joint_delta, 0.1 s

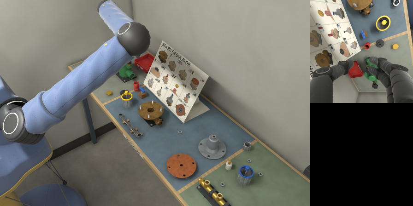R joints 129 28 -114 109 -70 14 26, 784 -89 253, 29 2 -96, -77 60 -23, 42, tips 0 -33 177, 15 31 178, -15 31 178. Torso joints 566. Base. Camera -140 -1196 1233, 51 52 -68, 70 -72 -2

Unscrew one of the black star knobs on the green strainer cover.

R494455489433500563647501t500500500i500501500m500501500 B500500500
